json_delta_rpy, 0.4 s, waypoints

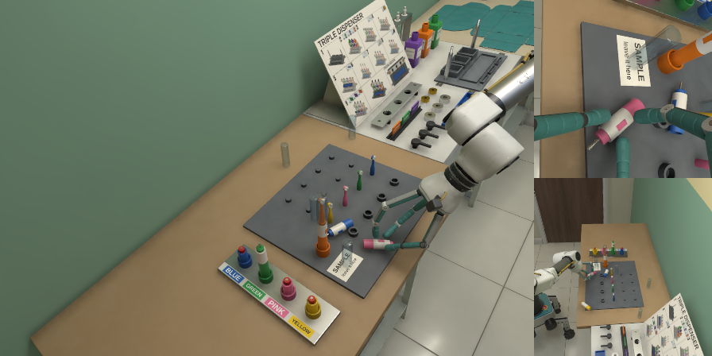R 408 -313 892, 58 15 -80, 50 -84 21, 28, tips 0 -22 198, 17 10 197, -17 10 198. Base. Camera 452 269 1610, 25 -70 -67, -96 -24 -11

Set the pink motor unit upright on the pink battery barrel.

{"arm": {"position": {"x": -0.4, "y": 0.3, "z": -13.4}, "grip": 0.21, "thumb": {"thumb_x": 0.0, "thumb_y": -2.8, "thumb_z": 1.1}, "index": {"index_x": 4.8, "index_y": 2.9, "index_z": 2.0}, "middle": {"middle_x": -4.8, "middle_y": 2.9, "middle_z": 2.0}}}
